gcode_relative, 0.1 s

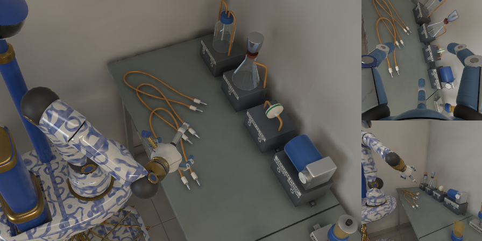R 333 -114 309, 66 60 -46, 75 -58 31, 112, tips 0 -65 147, 54 32 147, -55 32 147. Base. Camera 9 -750 1440, 26 51 -82, 91 -40 4

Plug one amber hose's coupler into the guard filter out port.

G91 G1 X7.0 Y1.6 Z-18.9 A-5.5 B2.5 C1.1 S96.2
M100 (thumb) 0.0 2.7 0.0
M100 (index) -3.0 -1.7 0.0
M100 (middle) 3.0 -1.7 0.0
